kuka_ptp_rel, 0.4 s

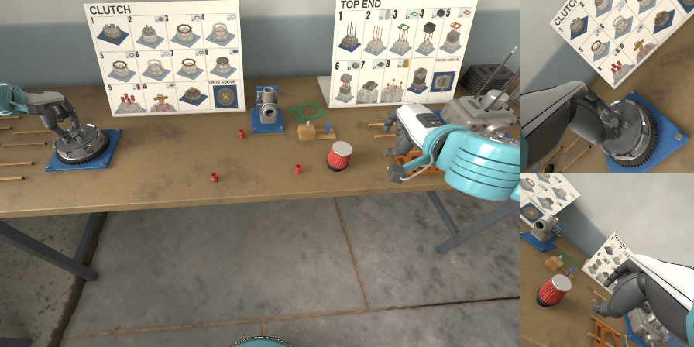R joints 72 75 -79 136 11 -67 83, 516 -301 942, 44 -7 -90, 90 -7 44, 21, tips 15 21 125, 16 72 125, 7 43 74. L joints 72 48 -52 57 66 -55 0, 668 452 876, 2 0 -100, -100 2 -2, 19, tips 14 -23 125, 15 -70 126, 7 -44 65. Torso joints 255. Base. Camera 164 -5 1302, 61 -4 -79, -7 -100 0

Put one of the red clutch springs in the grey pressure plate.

R: GRIP(21.0)
L: PTP_REL {A1 0.85, A2 -0.36, A3 -1.32, A4 14.67, A5 -7.58, A6 -6.05, A7 25.33}
L: GRIP(22.0)
L: SET_middle({middle_x 0.0, middle_y 0.8, middle_z 7.1})
